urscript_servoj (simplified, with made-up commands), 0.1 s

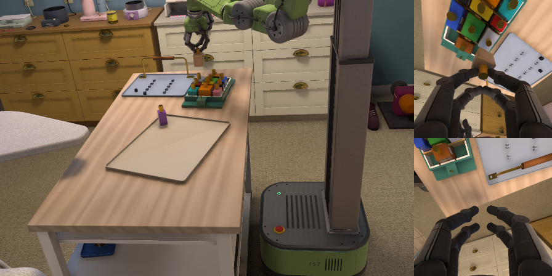R joints 27 -6 84 35 61 -149 54, 483 -402 205, 0 0 -100, 94 -34 -1, 14, tips 18 -15 146, 18 15 147, -18 15 146, -18 -15 146. L joints -43 13 69 23 42 -111 -75, 481 -214 188, 11 -23 -97, 91 41 0, 11, tips 18 13 145, 18 -13 145, -18 -6 143, -18 5 143. Torso joints 724. Base. Camera 136 1559 768, 17 -85 -49, -99 -14 -9
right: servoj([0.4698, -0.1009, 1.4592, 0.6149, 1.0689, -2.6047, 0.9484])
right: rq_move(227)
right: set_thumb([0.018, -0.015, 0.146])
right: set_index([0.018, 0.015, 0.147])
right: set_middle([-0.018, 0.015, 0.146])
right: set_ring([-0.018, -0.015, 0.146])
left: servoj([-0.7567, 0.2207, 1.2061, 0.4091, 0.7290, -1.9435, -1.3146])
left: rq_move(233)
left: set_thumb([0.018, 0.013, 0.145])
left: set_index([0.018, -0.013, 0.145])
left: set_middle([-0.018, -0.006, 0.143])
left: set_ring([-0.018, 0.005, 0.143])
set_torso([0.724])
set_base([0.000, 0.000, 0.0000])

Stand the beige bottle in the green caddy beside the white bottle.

right: servoj([0.4683, -0.1024, 1.4621, 0.6137, 1.0701, -2.6060, 0.9511])
right: set_thumb([0.018, -0.014, 0.146])
right: set_middle([-0.018, 0.014, 0.147])
left: servoj([-0.7907, 0.2776, 1.1106, 0.3970, 0.6871, -1.8642, -1.3364])
left: rq_move(255)
left: set_thumb([0.018, 0.000, 0.139])
left: set_index([0.018, 0.007, 0.136])
left: set_middle([-0.018, 0.007, 0.137])
left: set_ring([-0.018, -0.007, 0.136])
set_base([0.000, 0.000, -0.0001])
